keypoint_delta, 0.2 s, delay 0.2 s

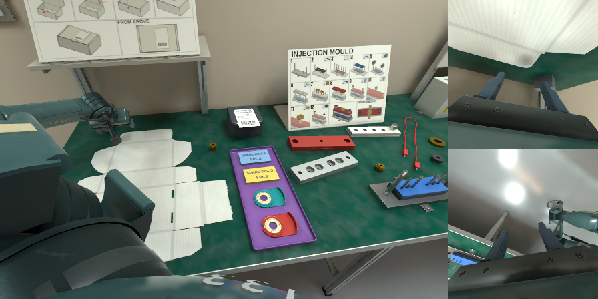R 484 344 -6, 0 100 -1, -64 -1 -77, 62. L -380 463 622, -17 77 61, -97 -1 -25, 76. Base. Head 40 43. Camera 526, 0 68 73, 100 0 0

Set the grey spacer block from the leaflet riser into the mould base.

R500500500 L484506549437480417378481513 B500500500 E499500
